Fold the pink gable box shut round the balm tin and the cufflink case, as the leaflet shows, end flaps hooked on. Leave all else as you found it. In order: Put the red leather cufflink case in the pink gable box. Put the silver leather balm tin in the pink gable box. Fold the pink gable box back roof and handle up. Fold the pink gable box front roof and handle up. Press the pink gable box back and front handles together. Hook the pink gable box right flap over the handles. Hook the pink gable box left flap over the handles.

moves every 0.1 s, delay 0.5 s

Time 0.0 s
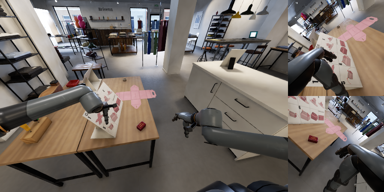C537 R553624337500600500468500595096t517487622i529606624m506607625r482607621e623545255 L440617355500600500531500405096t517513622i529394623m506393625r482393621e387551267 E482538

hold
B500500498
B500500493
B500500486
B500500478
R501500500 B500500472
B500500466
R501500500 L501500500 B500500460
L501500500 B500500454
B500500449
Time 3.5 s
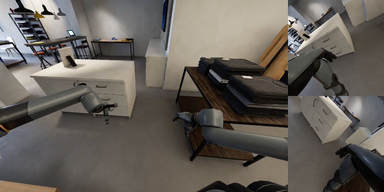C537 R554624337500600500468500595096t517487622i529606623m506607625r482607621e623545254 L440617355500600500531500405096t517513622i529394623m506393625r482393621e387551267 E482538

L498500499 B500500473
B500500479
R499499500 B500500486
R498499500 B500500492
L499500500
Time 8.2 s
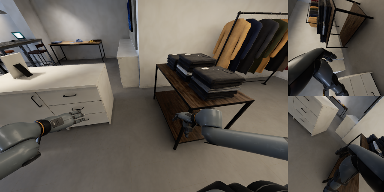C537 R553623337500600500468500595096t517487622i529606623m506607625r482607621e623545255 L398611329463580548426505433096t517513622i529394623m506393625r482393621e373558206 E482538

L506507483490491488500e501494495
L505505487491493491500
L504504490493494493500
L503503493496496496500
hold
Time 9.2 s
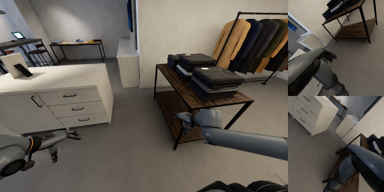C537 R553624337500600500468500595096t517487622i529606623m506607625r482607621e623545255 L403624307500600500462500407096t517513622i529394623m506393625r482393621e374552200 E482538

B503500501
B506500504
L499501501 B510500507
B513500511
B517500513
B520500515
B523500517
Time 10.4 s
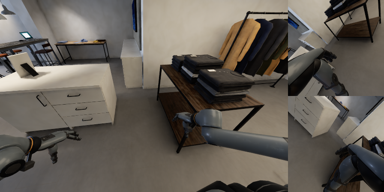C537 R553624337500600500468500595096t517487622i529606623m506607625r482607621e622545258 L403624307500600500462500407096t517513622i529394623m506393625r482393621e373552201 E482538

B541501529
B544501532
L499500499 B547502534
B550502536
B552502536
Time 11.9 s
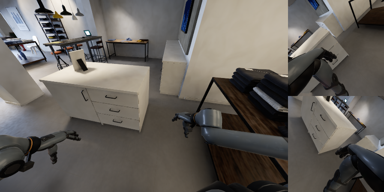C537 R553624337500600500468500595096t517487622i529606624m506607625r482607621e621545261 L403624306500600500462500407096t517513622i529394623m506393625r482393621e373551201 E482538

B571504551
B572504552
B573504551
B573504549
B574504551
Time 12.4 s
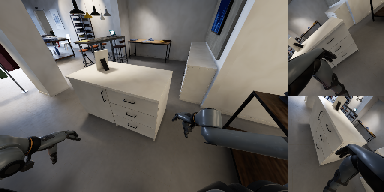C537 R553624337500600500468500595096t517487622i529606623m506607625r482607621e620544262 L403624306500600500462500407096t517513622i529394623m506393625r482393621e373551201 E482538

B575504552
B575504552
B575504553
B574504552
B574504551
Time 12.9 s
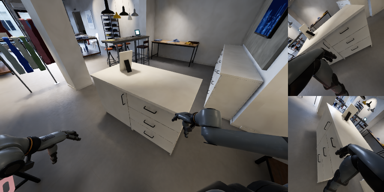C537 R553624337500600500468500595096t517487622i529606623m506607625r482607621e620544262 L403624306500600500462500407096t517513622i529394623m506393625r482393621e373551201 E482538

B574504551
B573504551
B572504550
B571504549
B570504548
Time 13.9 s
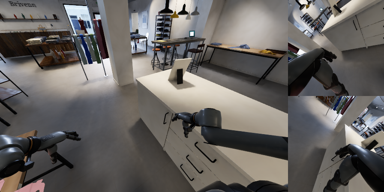C537 R553624337500600500468500595096t517487622i529606623m506607625r482607621e621544261 L403624306500600500462500407096t517513622i529394623m506393625r482393621e373551201 E482538

R500499499 B560503541
B559502538
B556502536
B554502535
B552502534
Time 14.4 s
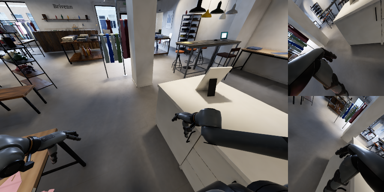C537 R553624337500600500468500595096t517487622i529606623m506607625r482607621e621544261 L403624306500600500462500407096t517513622i529394623m506393625r482393621e373551201 E482538

B549501532
B546501530
B544501529
B542501528
L500500500 B538501525
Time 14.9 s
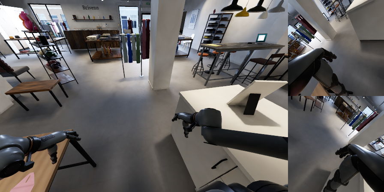C537 R553624337500600500468500595096t517487622i529606623m506607625r482607621e621544260 L403624306500600500462500407096t517513622i529394623m506393625r482393621e373551201 E482538

B535501523
B532501521
R501499498 B529500519
L501499500 B526500516
R501500499 B522500514
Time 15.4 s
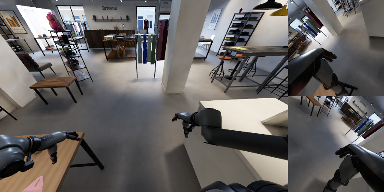C537 R553624337500600500468500595096t517487622i529606623m506607625r482607621e622544259 L403624306500600500462500407096t517513622i529394623m506393625r482393621e373551201 E482538

B519500514
B516500512
B513500510
B509500508
B506500506
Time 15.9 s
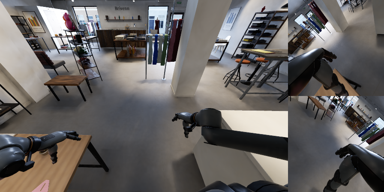C537 R553624337500600500468500595096t517487622i529606623m506607625r482607621e622545257 L403624307500600500462500407096t517513622i529394623m506393625r482393621e374552201 E482538

hold
hold
hold
hold
B501500505
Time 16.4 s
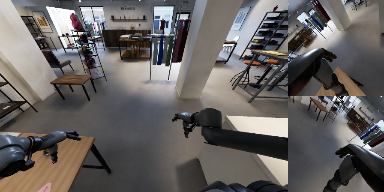C537 R553624337500600500468500595096t517487622i529606623m506607625r482607621e623545255 L403624307500600500462500407096t517513622i529394623m506393625r482393621e374552200 E482538

B502500513
B503500522
R499500500 B504500530
L499500499 B505500536
B506500542
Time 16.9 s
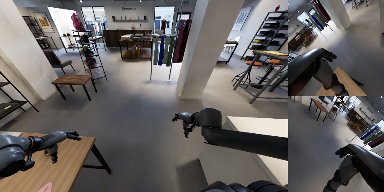C537 R553624337500600500468500595096t517487622i529606623m506607625r482607621e623545256 L403624307500600500462500407096t517513622i529394623m506393625r482393621e374552200 E482538

R499500501 B507500549
B508500554
L499500500 B508500560
B509501565
B510501570
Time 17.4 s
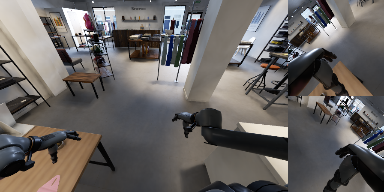C537 R553624337500600500468500595096t517487622i529606623m506607625r482607621e622545258 L403624307500600500463500407096t517513622i529394623m506393625r482393621e374552198 E482538

B510501572
R499500500 B510501575
L500500499 B511501578
B511501581
B511501581
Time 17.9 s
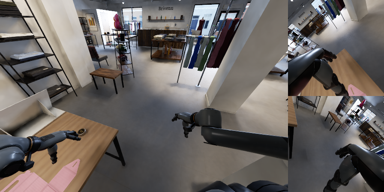C537 R553624337500600500468500595096t517487622i529606623m506607625r482607621e621545260 L403624306500600500462500407096t517513622i529394623m506393625r482393621e374551197 E482538

B511501582
B511501580
B511501580
B511501578
B511501576
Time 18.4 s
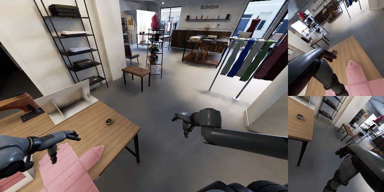C537 R553624337500600500468500595096t517487622i529606623m506607625r482607621e621544260 L403624306500600500462500407096t517513622i529394623m506393625r482393621e374551196 E482538

B510501572
B509501568
B509501564
B508501559
B507501553
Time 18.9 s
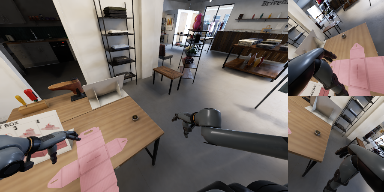C537 R553624337500600500468500595096t517487622i529606623m506607625r482607621e621544260 L403624306500600500462500407096t517513622i529394623m506393625r482393621e374551197 E482538

B506501547
R501500499 B506501541
L500500501 B505501534
R501500500 L501500501 B503501527
B502501519
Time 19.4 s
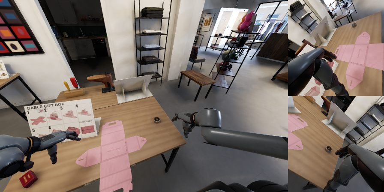C537 R553624337500600500468500595096t517487622i529606623m506607625r482607621e622544259 L403624306500600500462500407096t517513622i529394623m506393625r482393621e374551198 E482538

R501499499 B502501512
R502499499 L501499500
R501500500
hold
hold
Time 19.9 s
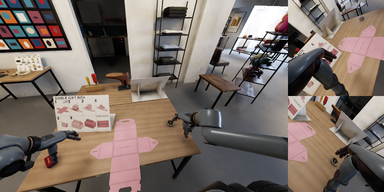C537 R553624337500600500468500595096t517487622i529606623m506607625r482607621e623545256 L403624307500600500462500407096t517513622i529394623m506393625r482393621e374552199 E482538

hold
B500500500 E501502
E513518
E531545
E548569
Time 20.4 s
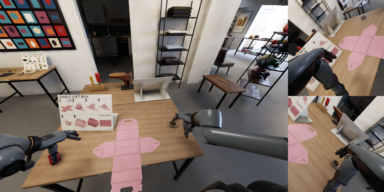C537 R553624337500600500468500595096t517487622i529606623m506607625r482607621e623545255 L403624307500600500462500407096t517513622i529394623m506393625r482393621e374552200 E482538

E552575
E540558
hold
hold
hold
hold
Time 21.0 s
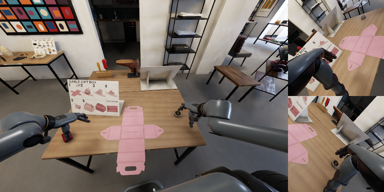C549 R568620331500600500481500598096t517487622i529606623m506607625r482607621e625541240 L415620321500600500450500413096t517513622i529394623m506393625r482393621e371548220 E490549

hold
hold
hold
R500503500 L500503500
R500510500e500509500 L500509500e500510500
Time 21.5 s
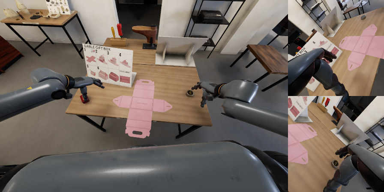C558 R578618325500600500492500600096t517487622i529606623m506607625r482607621e625538229 L425617332500600500441500419096t517513622i529394623m506393625r482393621e371545236 E496558

R500518500e500519499 L500517500e500517500
R500523500e500523500 L500523500e500523500
R500524500e500521501 L500525500e500525500
R500523500e500522501 L500523500e500523500
R500518500e500522498 L500517500e500518500
R500509500e500515497 L500509500e500510500
Le500502500
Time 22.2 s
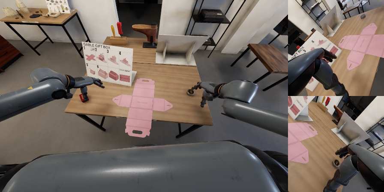C558 R578618325500600500492500600096t517487622i529606623m506607625r482607621e625539230 L425617332500600500441500419096t517513622i529394623m506393625r482393621e371547236 E496558

hold
hold
hold
R503518506500497500500t500503501i500497501m500497500r500497500e502505510 L481505508500504500500t500497501i500503501m500503500r500503500
R506535512500494500500t500504501i500496501m500495500r500495500e503510522 L462509515500508500500t500492502i499508501m500509500r501509500
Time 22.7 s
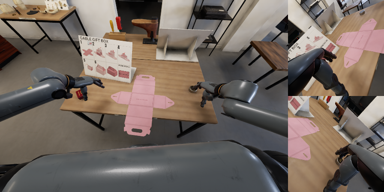C558 R578618325500600500492500600096t517487622i529606623m506607625r482607621e625539229 L425617332500600500441500419096t517513622i529394623m506393625r482393621e371545236 E496558

R508533520500493500500t500504501i500496501m500495500r500495500e502505530 L459510517500508500500t500495501i500506501m500501500r501506500
R510525526500493500500t500504501i500496500m500495500r500496500 L462510515500508500500t500483503i499509502m500506500r501506500
R513518526500494500500t500506501i500497500m500499500e498490536 L465510513500507500500t500495500i500503500
R515511525501495499500t500510502i500496501m500499500e500501522 L469509511500506500500i500503500r500504500
R514507525501496499500t499500500i500501500m500499500e502517511 L472508510500506501500t500502499i500498499m500501500
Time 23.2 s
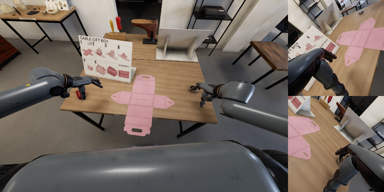C558 R579625328499600500488500599096t517490623i529603624m506604625r482604621e626540234 L417619336500600500436500423095t517509623i529398625m506397625r482397621e370546238 E496558

R513507527500495500500t500497499i500501500e502526510 L470510511500506501500t500485501i500507501m500506500
R515506534500494500500 L465514513499507501500t500499500i500499500m500501500
R518504540500493500500 L461520515499509500500t500504499i500499499m500501500
R518502542501493500500t500499500 L464528514500509500500
R514500535501494500500 L474528510500508501500
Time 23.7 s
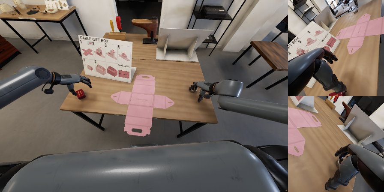C558 R586635342500600500477500597084t517498625i528598625m506600625r483600621e626541249 L398624343500600501427501432080t517501624i528405625m506403625r483404621e371557242 E496558

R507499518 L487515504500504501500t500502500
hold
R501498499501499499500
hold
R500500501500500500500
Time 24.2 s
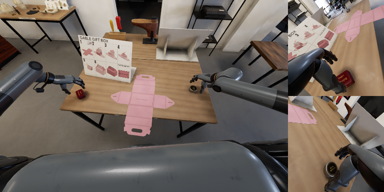C558 R594637361500600500465500594089t517494623i528599625m506600625r483600621e625553259 L380636349501600500417500445079t517501624i528405625m506405625r483405621e376570254 E496558

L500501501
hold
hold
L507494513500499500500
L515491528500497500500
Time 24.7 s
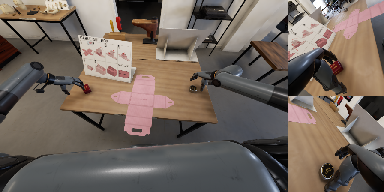C558 R594637363500600500463500593089t517494624i528599625m506600625r483600621e625554261 L379637350500600500416500445080t517502624i528405624m506405625r483405621e376571255 E496558

L518498533500496500500
L517507530500497500500
L510506518
L503502505501499501500
hold
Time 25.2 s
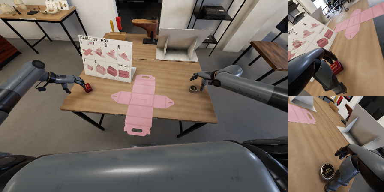C558 R594637363500600500463500593089t517494624i528599625m506600625r483600621e625554261 L383635356500600500418500443080t517502624i528405624m506405625r483405621e378572260 E496558

hold
hold
hold
R501515502t500506500i500495500m500494500r500495500 L503516502t500495500i499507500m500506500r500505500
R501529503t500512500i499489500m500489500r501489500 L506532504500501500500t500489500i499512500m500511500r501511500
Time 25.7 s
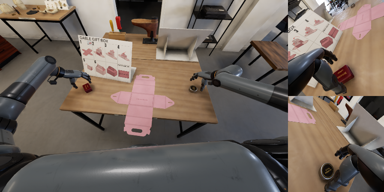C558 R594637363500600500463500593089t517494624i528599625m506600625r483600621e625554261 L387637364500600500420500441080t517502624i528405624m506405625r483405621e382575266 E496558

R501531503t500511500i499489500m500488500r501488500 L505534503t500489500i499513500m500512500r501512500
R501525502t500511500i499490500m500488500r501488500 L502525502t500489500i499513500m500512500r501512500
R500515499t500511500i499489500m500488500r501488500 L500514499500500500500t500490500i499512500m500512500r501512500
Rt500506500i499494500m500498500r501494500 Lt500490500i500505500m500505500r500505500
Rt500509499i500497499m500498499r500497500 Lt500501500i500499500m500505500r500505500
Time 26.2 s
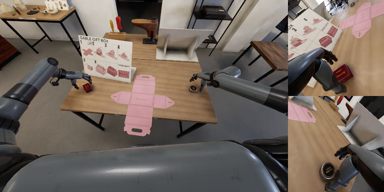C558 R595643364500600500463500593077t517500624i528593625m506594625r483594621e624559262 L389644365500600500419500441068t517497624i527412625m506411625r484410621e384578269 E496558

Rt501522497i499490499m500495499r500498500 L500500500t501489498i499507499m500503499r500502500
Rt503534492i499481497m500490498 Lt502475495i499516497m500507498r500504499
Rt504533491i498478496m500491498 Lt503463490i498521495m500510497r500505499
Rt504534490i498474495m500487497r500497500
R500498500t504531492i498475496m500487498r500495500 L500498500t503462488i498523494m500513496
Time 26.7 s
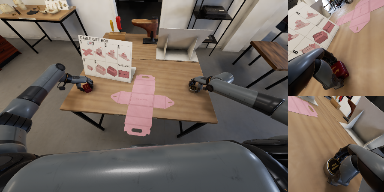C558 R595650364500600500464500593052t517513624i527582625m506582624r484580621e623564263 L389651365500600500419500441046t517486624i526424625m506424625r485424621e386580270 E496558

R500492500t504528493i498479497m500488498 L500492500t503463489i498522494m500513497
R500484500t504524495i499482498m500491499 L500484500t503465490i498521495m500512497
R500473500t504519497i499486499m500493499 L500473500t503469492i498519496m500511498e491487495
R500467500t503514498i499488499m500494499 L500467500t502472494i499517497m500509498r500504499e489484495
R499477499t502511498i499489499m500495499 L500477499t502476495i499515497m500508498
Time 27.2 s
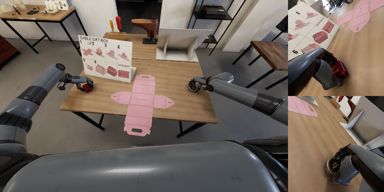C558 R595650364500600500464500593047t516517623i527582625m506579624r485576621e623564263 L389651365500600500419500441042t517484624i526426624m506425624r485425621e386580270 E496558

R499492499t501511498i499490499 Lt502480496i499513497m500507498r500503500
Rt501513498i499488499 Lt502483497i499511498m500506498r500502500
Rt502519497i499486498m500494499 Lt501484497i499510498
R497499499t502523496i499484498m500493499 L502499500t501479496i499512497m500507498r500503499
R479493494500502500500 L510493496500496500500t502475495i499514497
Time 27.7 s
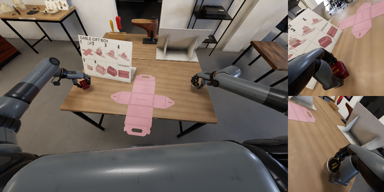C558 R595637364500600500463500593048t517515624i527582625m506579625r485573621e625555262 L389638365499600500419500441042t517485624i526426625m506426625r485425621e382575268 E496558

R460488489500503500500t503522496 L519489492500492500500t502471494i499516497m500508498r500503499
R449488486500504500500t503521496i499485498m500494498 L524490489500490500500t503470493i499516496m500509498
R446493485500504500500 L526493488500490500500
R447496487500504500500t503519497i499486498 L527496489500491499500t503471494
R447498487500504500500 L529497489500491499500t503472494r500503500
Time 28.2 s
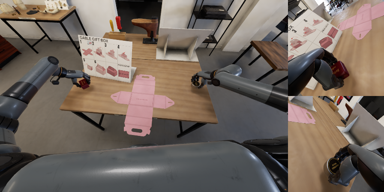C558 R591636363500600500465500594048t516515623i527581625m506578625r485573621e625555260 L391637364500600500421500439042t517485623i526427625m506426625r485426621e381574265 E496558

R447500486500503500500 L528497489501490500500t502473495i499515497m500508498
R446501485500503501500 L528497489501490500500t502475495i499514497
R447502486500503501500e482533515 L527498489500491499500t502476495i499513497m500507498
R446503486500503500500t502520497e478534518 L528498489500491499500t502477496
R446505486500503500500e474535519 L528499489500490500500i499512497
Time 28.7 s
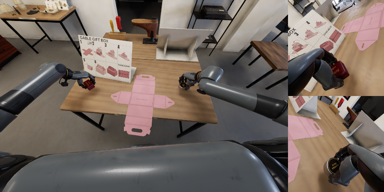C558 R562632355501600500472501596048t517515624i527581625m506578624r485573621e623565261 L405634358500600500433500426042t517485624i526427625m506426625r485426621e376571255 E496558

R447507485500504500500e470534519 L527500489500490500500i499513497
R448510486500504500500e466532518 L527499489500491500500t502476495
R450515486500503500500e464530516 L528499489500491500500t503474495
R456524488501503500500e466527510 L528500489500490500500
R465531490501503500500 L528500489500490499500t503473495i499514497m500508498
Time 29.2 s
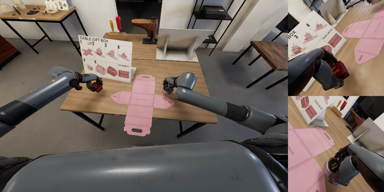C558 R533634347500600500479500598048t517515624i527581625m506578624r485573621e612585270 L421633352500600500449500414042t517485624i526427625m506426625r485426621e375572249 E496558

R480526494 L528500489500491500500t502473494
R494517497 L526502489500491500500
R501508499 L516501493
hold
hold
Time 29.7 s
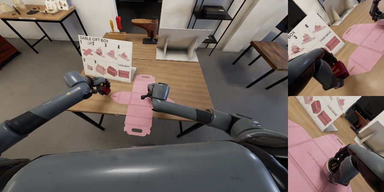C558 R508645340501600500486500599048t517515624i527581625m506577624r485573621e593601277 L436632346500600500466500406042t517485624i526427625m506426625r485426621e379580247 E496558

Rt501519497m500495499 Lt502474495
Rt501515498i499490499m500496499
R500500500500501500500t501505500i500497500m500499500
R500499500t500499500i500501500m500501500r500501500 Lt502475495
R500499500500500500500t500499500i500501500m500501500r500502500
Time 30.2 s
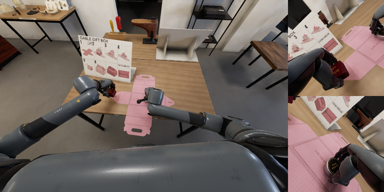C558 R506649340500600500486500599048t517515624i527581625m506577624r485573621e592603276 L443633343500600500473500404042t517485623i526427625m506426625r485426621e381586247 E496558

R500498500t500498500i500502500m500502500r500503500
R500497500t501498500i500502500m500502500r500503500
R500495500t501494500i500505500m500506500r499507500 Lt502476495i499513497m500507498
R500484500t500490500i501510500m500511500r499515500
R500472503t499489500i501510500m500512500r499516500 L503500500
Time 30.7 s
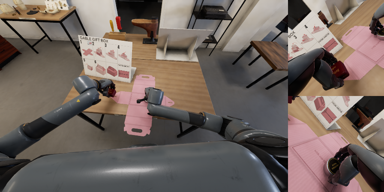C558 R506649340500600500487500599051t517513624i527583625m506579624r485574621e591603276 L443633343500600500473500404042t517485624i526427625m506426625r485426621e381586247 E496558

R499471516500503500500i500505500e495493517 L517500500
R498476531500506500500t500497500 L531500500
R498484542500507500500i500499500 L537501501t502475495i499514497
R498492547500507500500 L538501500
R498497547500506500500 L537502499500499500500
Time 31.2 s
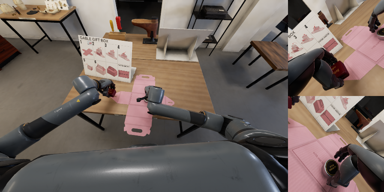C558 R506642340500600500487500599072t517503624i528593625m506590624r484590621e592602278 L443633343500600500473500404042t517485624i526427625m506426625r485426621e382586248 E496558

R498499547500506500500e480491523 L537504499
R498501548501507500500e478489523 L537506500500500500500
R499505547501507500500e476490520 L536508500
R499510545501507500500e475491518 L535512499
R499513541501506500500 L533518499
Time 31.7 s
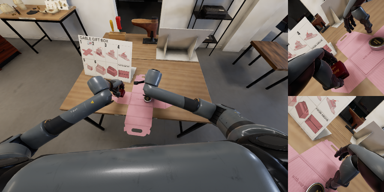C558 R505634362500600499499501600077t517500624i528594625m506594624r483594621e582598290 L463634343500600500474500404042t517485624i526427625m506426625r485426621e391596256 E496558

R499509524502504500500 L525524500
R500503507 L517529499e513507501
L509524498
L503515499
L499508500
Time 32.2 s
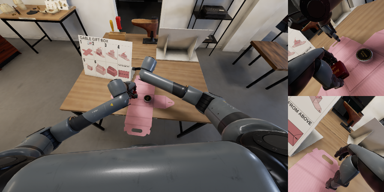C558 R504638387501600499511501599077t517500624i528593625m506594624r483594621e568593302 L482640343500600500474500403042t517485624i526427625m506426625r485426621e404604264 E496558

hold
hold
hold
Rm500499500
Rt500497500i500503500m500488499r501493499
